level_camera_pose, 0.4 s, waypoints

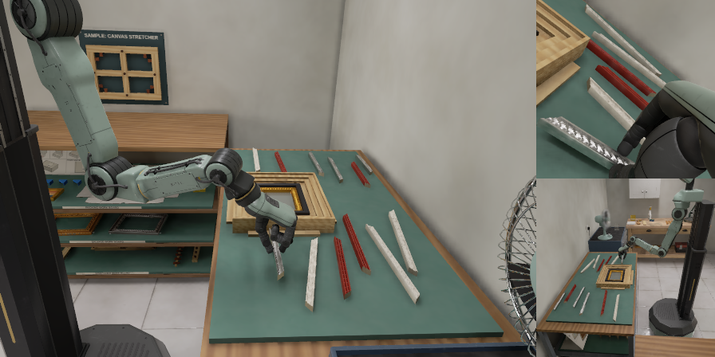R 41 547 817, 3 100 0, 100 -3 5, 3, tips 19 40 148, 21 71 150, 8 53 77, -13 50 68. Base. Camera 614, 1 40 92, 100 -4 0
R510637454503600500600497505003t500500500i500500500m500500500r500500500 B500500500

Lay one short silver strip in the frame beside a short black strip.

R511626463503600501596497529000t502517495i503484495r500502499
